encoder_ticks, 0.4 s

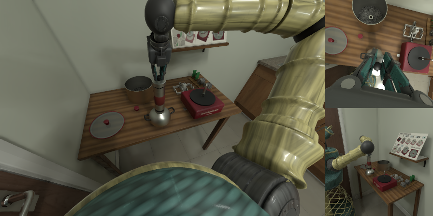R joints 143 57 67 131 -74 -88 84, 550 -222 345, 32 -9 -94, -25 -97 1, 19. Torso joints 533. Camera 123 -36 602, 62 -30 -72, -44 -90 0
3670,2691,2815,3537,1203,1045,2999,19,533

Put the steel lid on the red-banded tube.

3666,2694,2808,3545,1194,1053,3004,10,533
